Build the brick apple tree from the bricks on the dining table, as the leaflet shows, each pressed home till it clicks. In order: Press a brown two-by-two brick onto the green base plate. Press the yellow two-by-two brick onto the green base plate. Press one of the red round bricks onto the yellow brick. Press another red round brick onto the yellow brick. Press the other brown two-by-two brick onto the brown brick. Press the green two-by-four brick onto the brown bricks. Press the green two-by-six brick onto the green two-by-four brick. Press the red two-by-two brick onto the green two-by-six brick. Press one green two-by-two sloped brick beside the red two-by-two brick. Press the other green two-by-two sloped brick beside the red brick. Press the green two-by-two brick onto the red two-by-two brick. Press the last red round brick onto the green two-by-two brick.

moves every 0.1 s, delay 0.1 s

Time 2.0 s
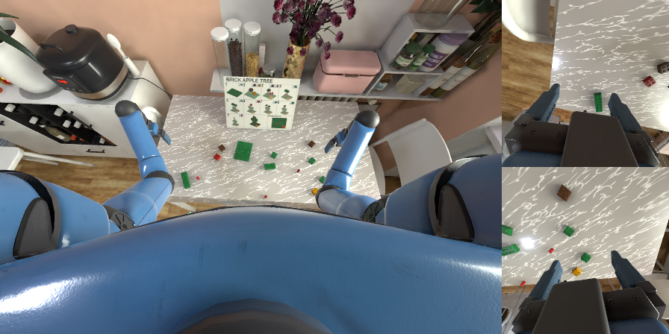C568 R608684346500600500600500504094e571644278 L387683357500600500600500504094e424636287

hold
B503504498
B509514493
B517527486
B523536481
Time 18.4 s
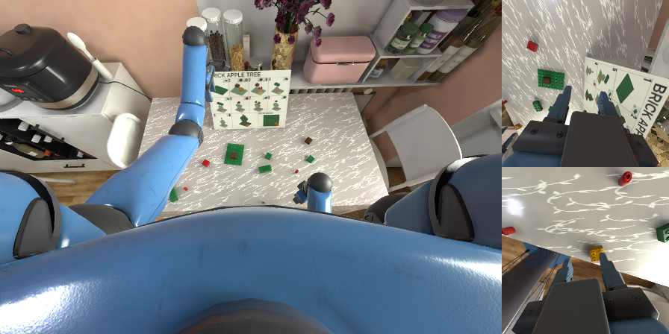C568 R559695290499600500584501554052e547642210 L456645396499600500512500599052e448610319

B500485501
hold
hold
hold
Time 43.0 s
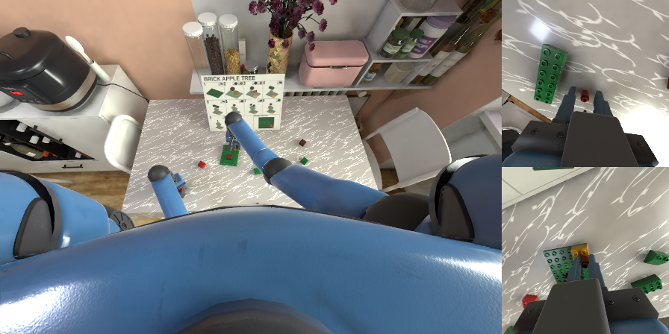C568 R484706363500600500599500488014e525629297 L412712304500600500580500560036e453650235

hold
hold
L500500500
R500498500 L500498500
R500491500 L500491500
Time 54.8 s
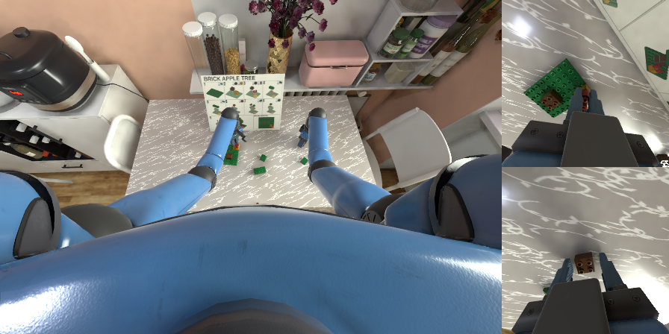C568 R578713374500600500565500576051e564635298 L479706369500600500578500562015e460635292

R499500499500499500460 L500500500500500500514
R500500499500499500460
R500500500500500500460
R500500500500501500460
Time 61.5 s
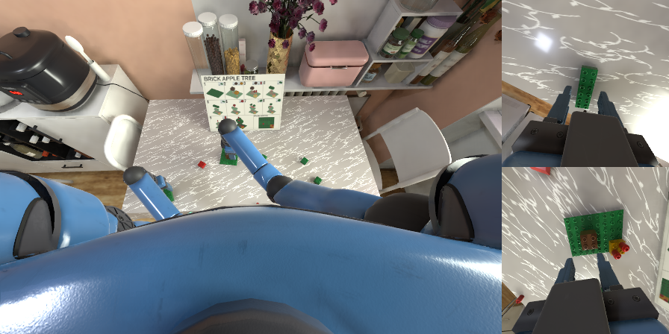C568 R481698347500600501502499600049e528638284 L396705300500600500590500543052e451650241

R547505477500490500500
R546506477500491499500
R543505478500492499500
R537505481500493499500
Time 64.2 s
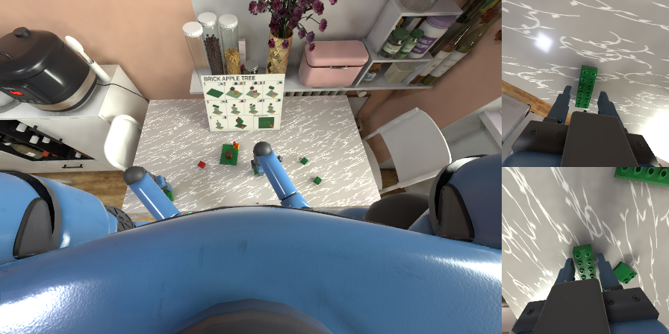C568 R514713331500600500478500598036e550649260 L395705300500600500590500543052e451650241

hold
hold
R500498500
R500491500
R500483500
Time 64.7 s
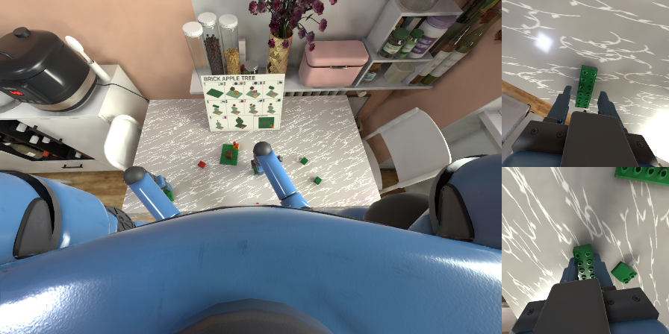C568 R514712331500600500478500598031e550649260 L395705300500600500590500543052e451650241

R498477501500498500500
R495476502500496500500
R491483505500492500500
R486492507500488500500
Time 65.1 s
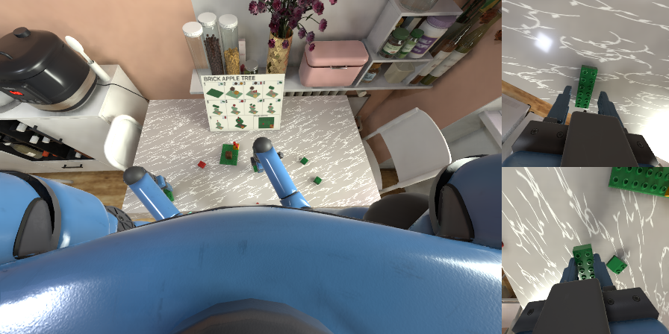C568 R513703331500600500475500597031e550649260 L395705300500600500590500543052e451650242

R482496509500485500500
R480496511500483500500
R479496511500482500500
R478496511500482500500
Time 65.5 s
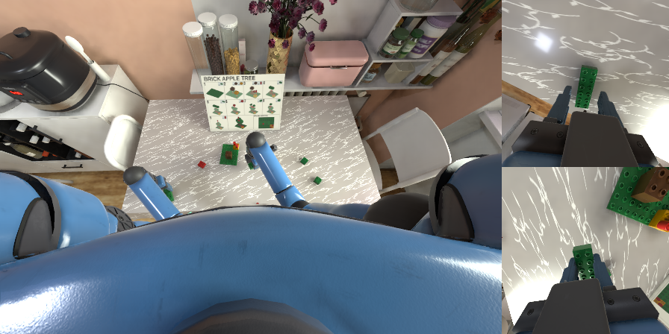C568 R506701335500600500455500589031e545648266 L395705300500600500590500543052e451650241

R478495510500482500500
R479495511500482501500
R479496511500482501500
R479496511500482500500
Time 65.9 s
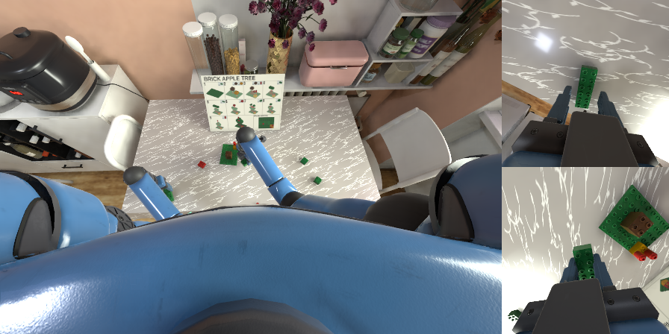C568 R496699340500600500432500573031e540645273 L396705300500600500590500543052e451650241

R479496510500482500500
R479495510500482500500
R479495511500482500500
R479496511500482500500
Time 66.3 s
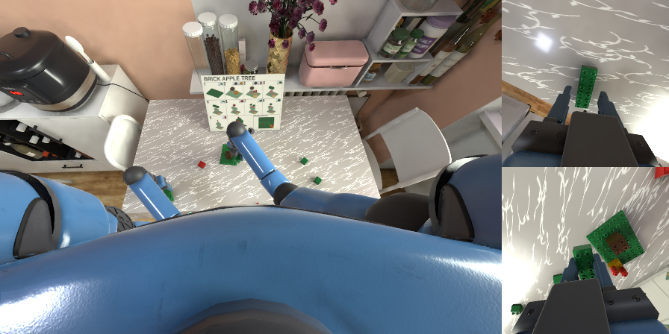C568 R487697345500600500414500551031e533641280 L396705300500600500590500543052e451650241

R479497510501482501500
R480498510501482501500
R483498509500485500500
R486499508500488500500
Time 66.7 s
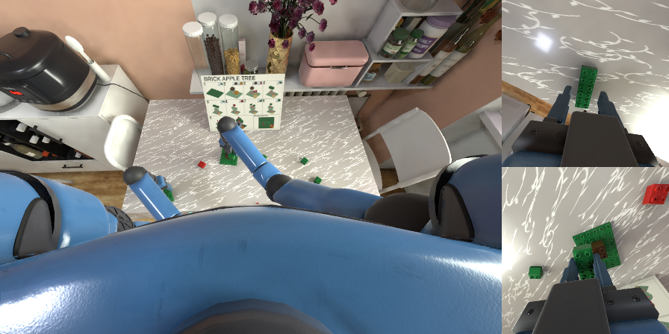C568 R477696350500600500403500525031e526637286 L396705300500600500590500543052e451650241

R489503506500491500500
R493507503500494500500
R496507502500497501500
R499506501500498501500
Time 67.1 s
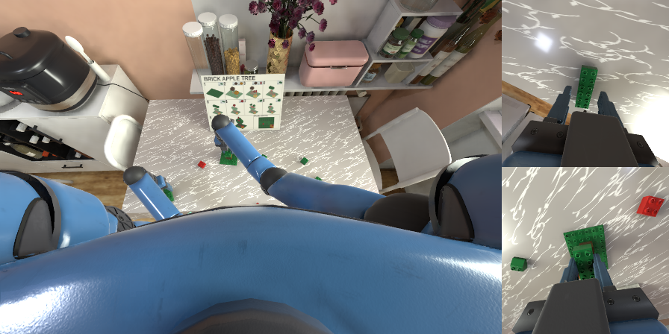C568 R472697352500600500401500510031e522633290 L396705300500600500590500543052e451650241

R500504500
hold
hold
R500500500
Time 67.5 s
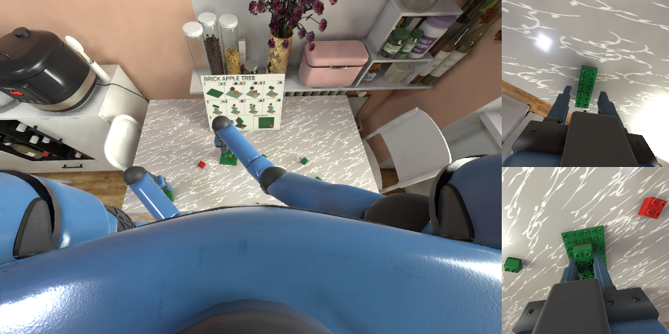C568 R472699352500600500400500509031e522632290 L396705300500600500590500543052e451650241

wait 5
R500500500
R500501499
R499502499500501500500
R499502499
R499502499
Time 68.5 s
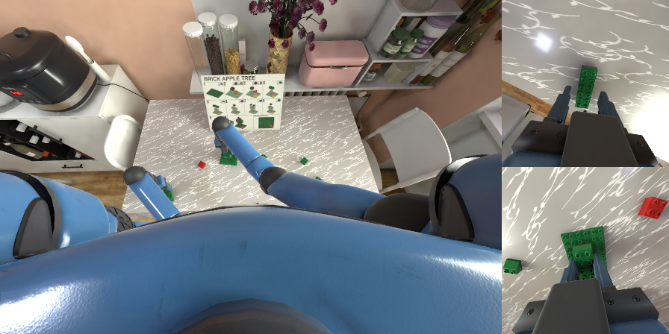C568 R472700352500600500400500509031e522632290 L395705300500600500590500543052e451650241

R500503498
R500506498
R501510498500500499500
R501511498
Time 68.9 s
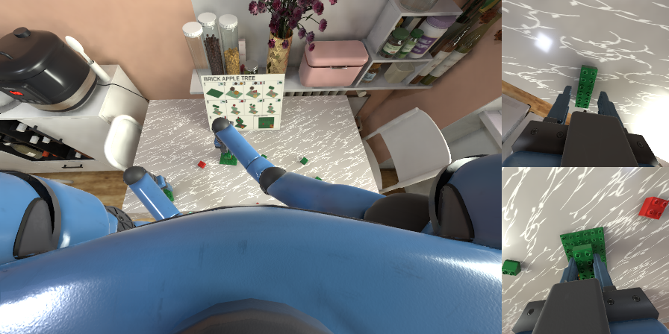C568 R471701352500600501400500510031e521632291 L395705300500600500590500543052e450650242

R501511498
hold
hold
R501508498 L500510501
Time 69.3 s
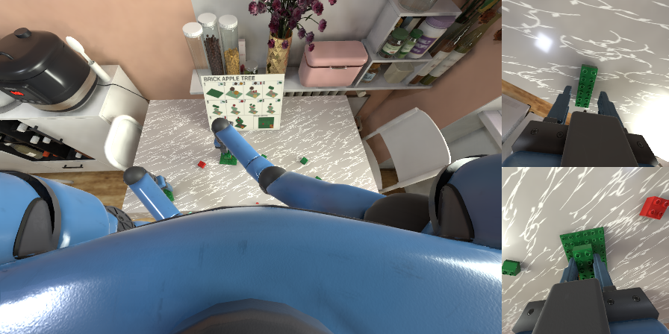C568 R471702353500600501400500510031e521632292 L395705300500600501590500543052e450650242

R501505499 L500519500
R501502499 L500519500
R500500499 L500514500
hold
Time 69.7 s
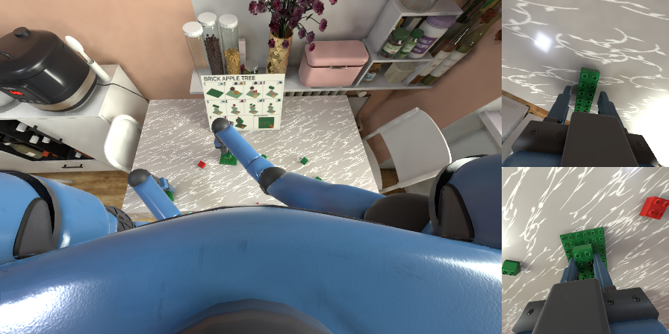C568 R472701352500600500400500510030e522632290 L396711299500600500590500543052e451650241

L500501500
R501500499
R501500499500500500513 L500500500500500500460
L500500500500500500460
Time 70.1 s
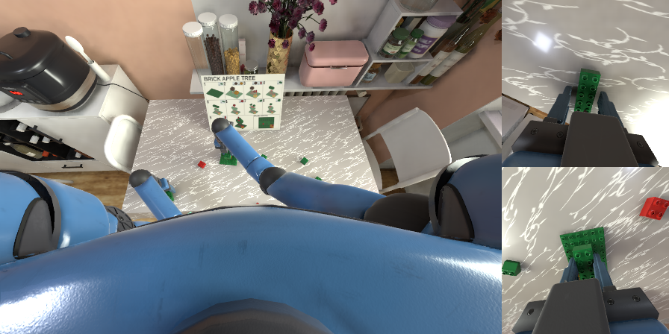C568 R472701352500600500400500510030e521632290 L396713299500600500590500543052e451650241

L500500500500500500460
R500499500
L500499500500500500460
hold
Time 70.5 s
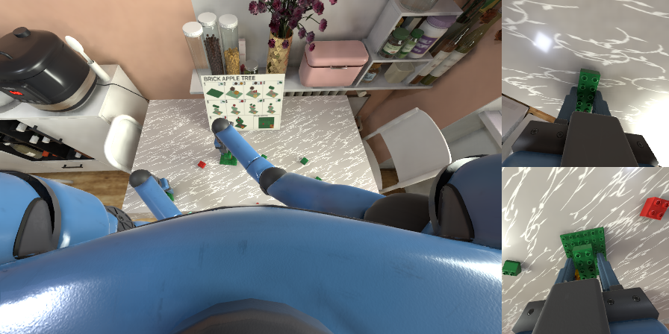C568 R472701352500600500400500510043e522633290 L396713299500600500590500543031e451650241

R500495500 L500495500
R500487500 L500487499
R505483499 L502480501
R513483498500502500500 L506476504500501500500
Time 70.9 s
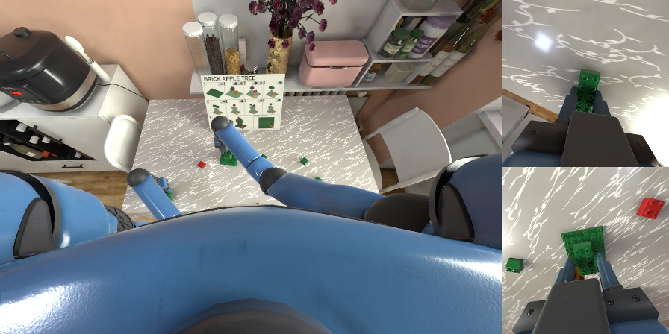C568 R472698352500600500400500510043e522633290 L396709299500600500590500543031e451650241

R524487499500504500508 L515478510500503500500
R537494498499507500500 L527486517500506500500
R547500497499508500500 L536491524500508500500
R551503497500509500500 L541493527500508499500
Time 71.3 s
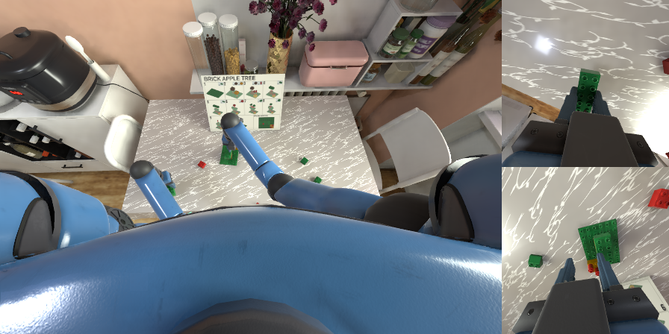C568 R485693351500600500402500517043e529637286 L404701305499600500593501537031e451650240

R552504497500509500500 L543493529500508499500
R552505496500509500500 L543493529500509499500
R552505496500509499500 L543493530500509499500
R552505496500509499500 L543493530501509499500
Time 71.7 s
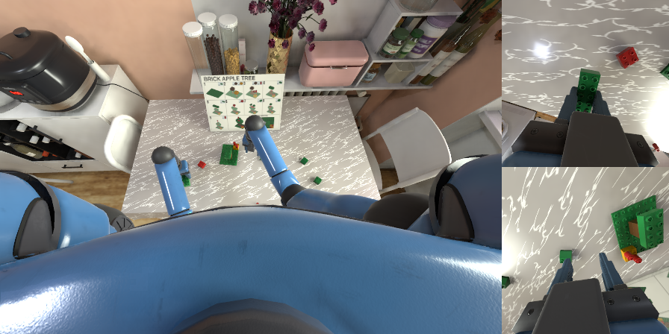C568 R508695349499600500405499531051e541644278 L423698318499600500597501525031e449650242

R552505497500509499500 L543493530501509499500
R552505497500509500500 L543493530500509500500
R551504497500509500500 L543493530500508500500
R552505497500509499500 L543493530500508499500
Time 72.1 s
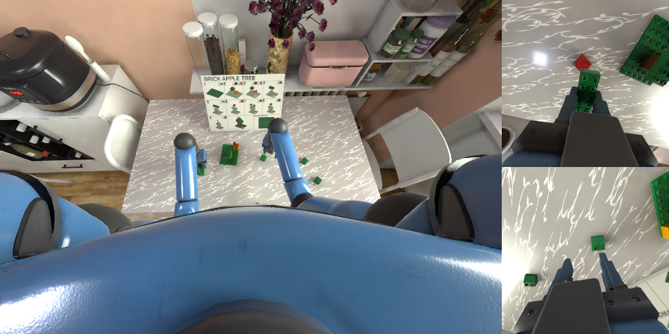C568 R531697348499600500410499544051e549647271 L442694331499600500599501511031e447650251

R552505497500509499500 L543493530500509499500
R551504497500509499500 L542493529500509499500
R552504496500509499500 L539494526501508499500
R552505497500509500500 L533496523501507499500
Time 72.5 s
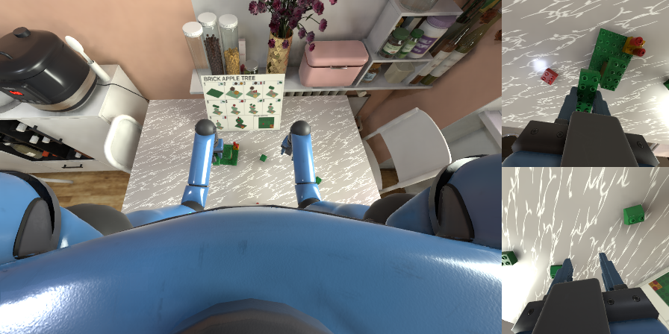C568 R554699347500600500417500556051e555648267 L461692344499600500600501498031e450648265

R547505497500508500500 L524501517500505500500
R539505497500507499500 L516505511500503500500
R528507498500505499500 L510507507
R516509499500503499500 L504507503
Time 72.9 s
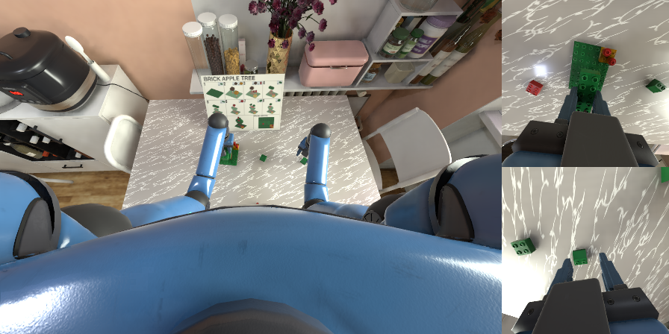C568 R573702345499600500424499566051e559648266 L471693351499600500600501492031e454645273

R507508500 L501505501500501500500
R502504500
R500501500 L500500500
R500500500
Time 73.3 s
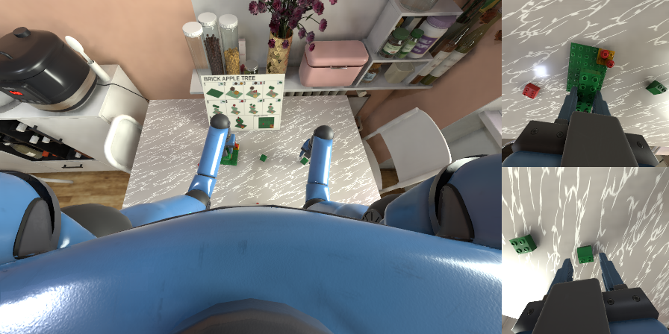C568 R577705345500600500426500567051e560648267 L472695351499600500600501491031e455645274

hold
R500500500
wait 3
L500500500
hold
hold
L500500500
L500501501
L500502501
L500502501
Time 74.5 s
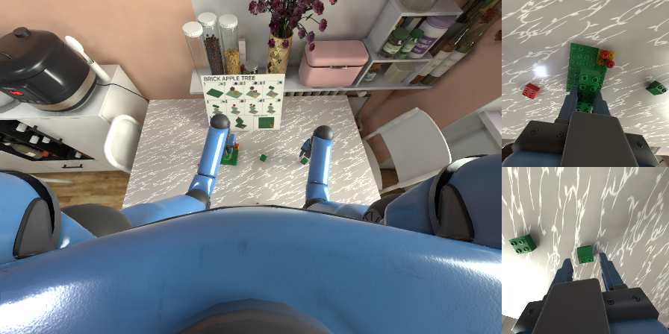C568 R577705345500600500426500567051e560648267 L472695351499600500600501491031e455645274

L500502501
L500503502
L500507501
L500512500
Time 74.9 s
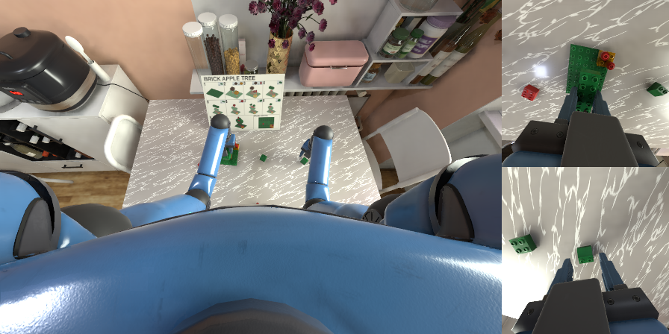C568 R577705345500600500426500567051e560648267 L472696352499600500600501491031e455645275

L500515499
L500515499
hold
hold
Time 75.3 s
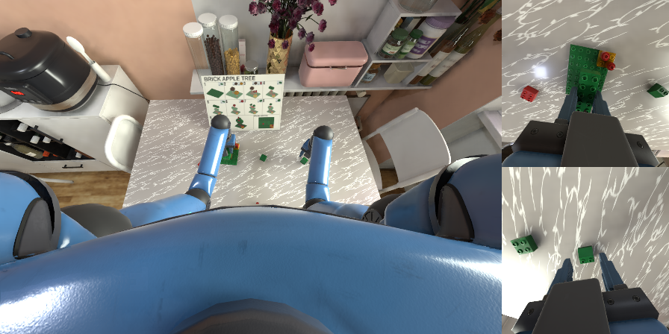C568 R576705346500600501426500567051e560648268 L472697354499600501600501491031e455645276

L500507499
L500501499499500500513
L500499499
hold
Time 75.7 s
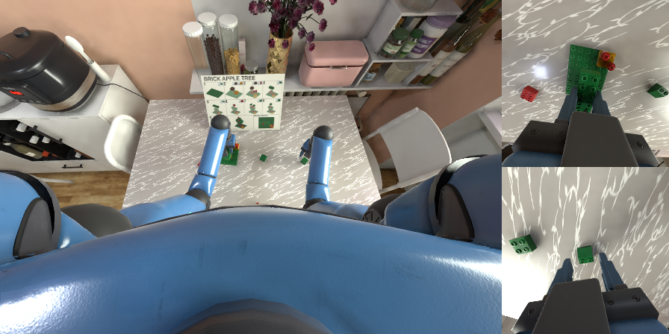C568 R577705345500600500426500567051e560648267 L472697352499600500600501491031e455645274

hold
hold
hold
hold
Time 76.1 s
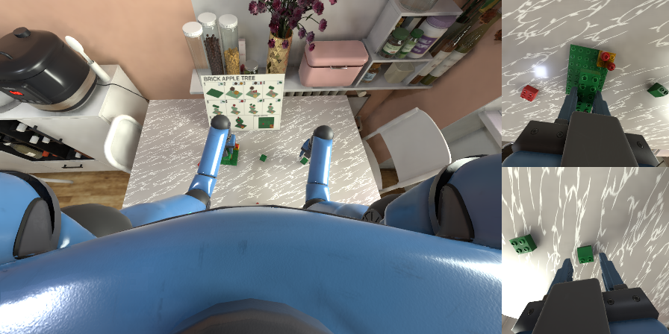C568 R577705345500600500426500567051e560648267 L472697352499600500600501491031e455645274

hold
hold
hold
L500498500
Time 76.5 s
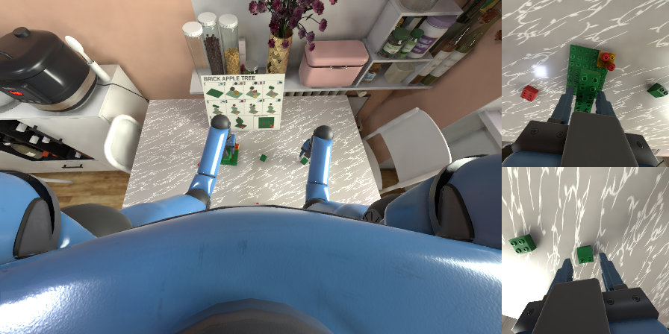C568 R577705345500600500426500567051e560648267 L472697352499600500600501491044e455645274

L500492500
L498485500
L493482498500502500500
L486483495500505500508
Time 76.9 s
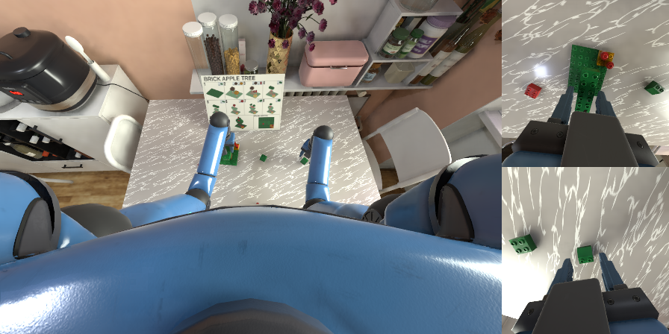C568 R577705345500600500426500567051e560648267 L471692352499600500600501490044e455645275

L474490490500509500500
L462498487500512500500
L457507485500513500500
L456513485500514500500
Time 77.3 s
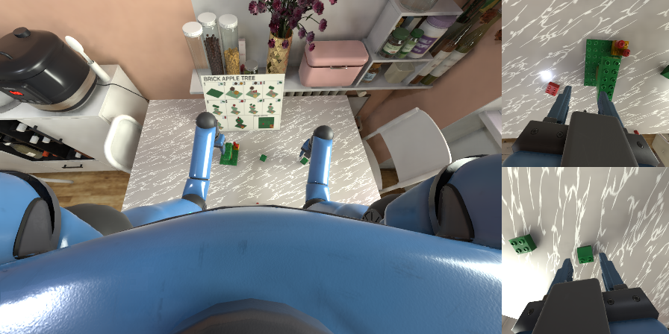C568 R576705345500600500426500567051e560648267 L458689348500600501597500476052e451646270

L459518487500513500500
L463521488500511500500
L471520490500509501500
L478517492500508501500
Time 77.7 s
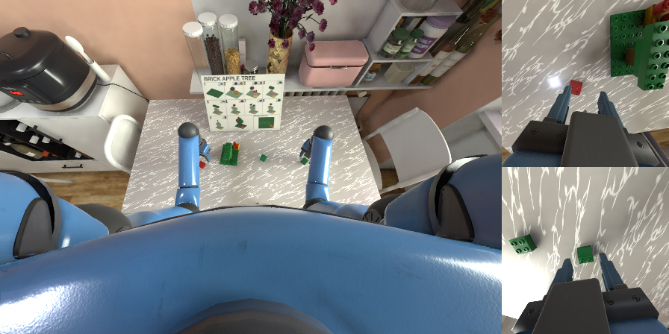C568 R577705345500600500426500567051e560648267 L440697342501600501591500458052e447648263

L485515495500505501500
L492512497500502501500
L496509499500501500500
L498506499
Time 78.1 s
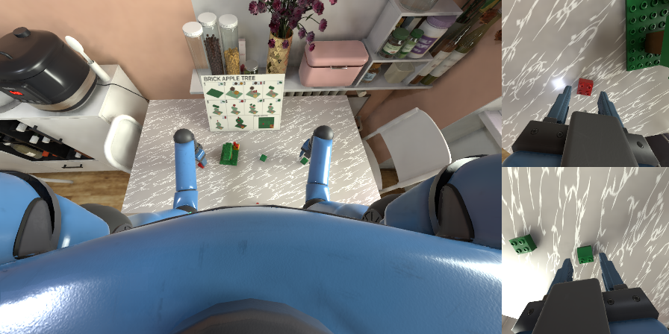C568 R577705345500600500426500567051e560648267 L435703340500600500588500452052e446649261

hold
L500501500
L500500500
hold
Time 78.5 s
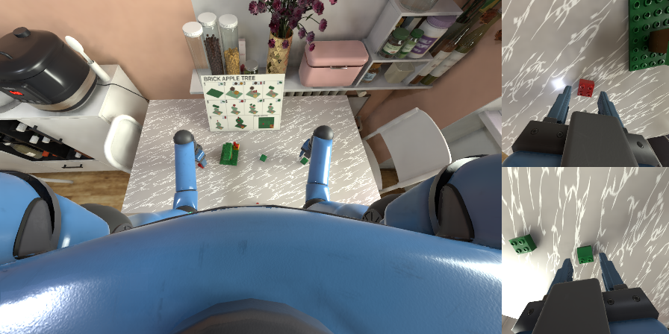C568 R577705345500600500426500567051e560648267 L434705340500600500588500452052e446649260

hold
hold
L500510500
L501519500
L501518500
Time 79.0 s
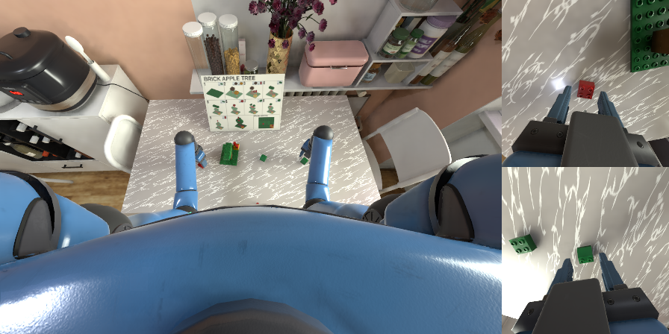C568 R577705345500600500426500567051e560648267 L434708340500600500588500452052e446649260

L500513500
hold
L500501500
hold
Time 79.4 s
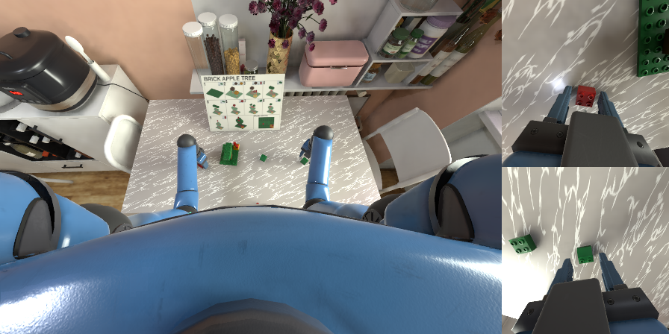C568 R577705345500600500426500567051e560648267 L434712340500600500588500452052e446649260

L500500499500500500460
L500500499500500500460
L500500500500500500460
hold
L500499500500500500460
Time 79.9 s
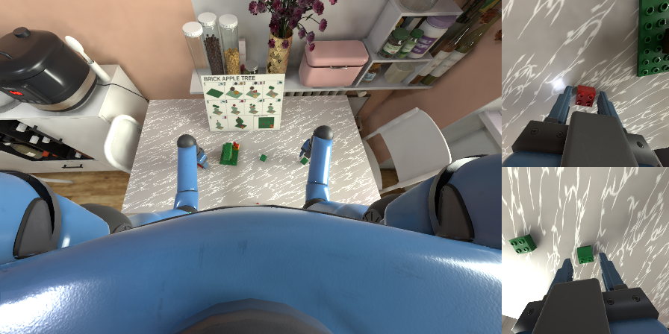C568 R577705345500600500426500567051e560648267 L434713340500600500588500452042e446649260

L500499500500500500465
hold
L500500500
L500496500
L500488500
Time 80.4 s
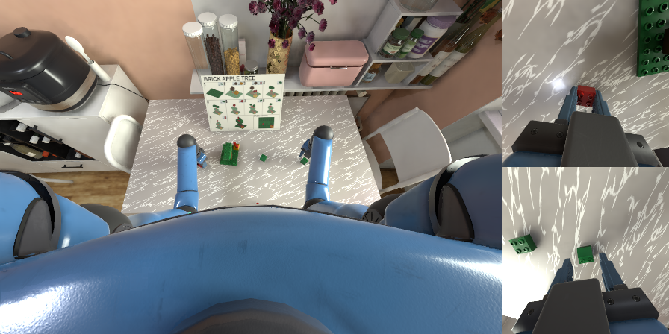C568 R577705345500600500426500567051e560648267 L434712340500600500588500452031e446649260

L502479500
L506472501500498500500
L515471505500495500500
L527473509499491500500
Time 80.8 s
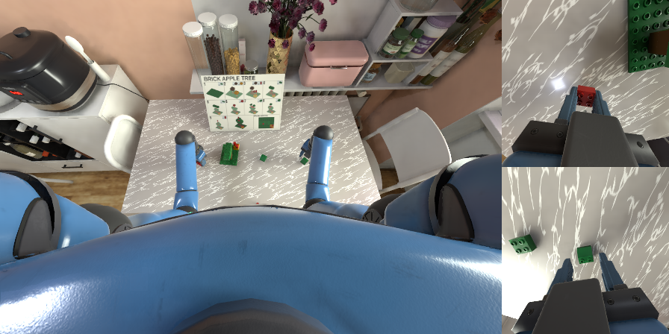C568 R577705345500600500426500567051e560648267 L436704340500600501588500453031e446649260

L536474511499489500500
L540474513500488500500
L541477513500487500500
L541481512500487499500
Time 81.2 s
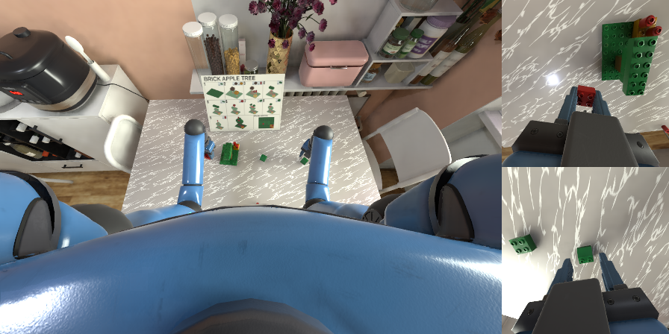C568 R577705345500600500426500567051e560648267 L450692345499600500595501468031e449648266

L537488512500488499500
L532494510500490499500
L525500508500492499500
L516506505500495500500
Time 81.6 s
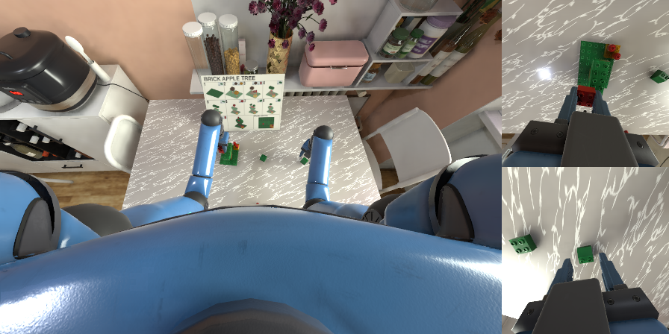C568 R577705345500600500426500567051e560648267 L467686350500600500599500486031e453645273

L509508503500497500500
L504507501
L501504500
hold
